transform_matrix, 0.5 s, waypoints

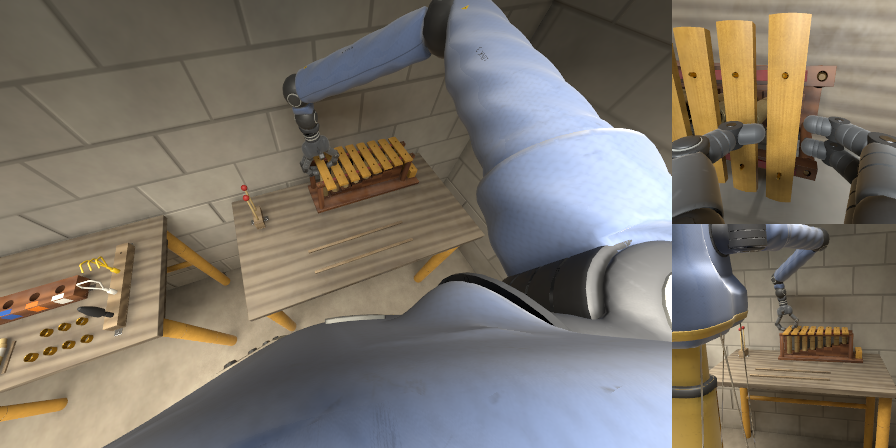R 840 -166 200, 2 -17 -98, -7 98 -17, 44, tips 0 -34 159, 15 32 160, -15 32 160. Base. Head -16 58. Camera 125 -24 924, 50 -14 -85, -28 -96 0
matrix: -0.997 -0.069 0.019 0.840 -0.071 0.983 -0.172 -0.166 -0.007 -0.173 -0.985 0.200; gripper: 0.044; thumb: 0.000 -0.034 0.159; index: 0.015 0.032 0.160; middle: -0.015 0.032 0.160
base: 0.000 0.000 0.000
head: -0.279 1.018

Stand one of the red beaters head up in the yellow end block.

matrix: -0.987 -0.158 0.019 0.795 -0.159 0.984 -0.080 0.013 -0.006 -0.082 -0.997 0.250; gripper: 0.038; thumb: 0.000 -0.031 0.158; index: 0.015 0.030 0.160; middle: -0.015 0.030 0.160
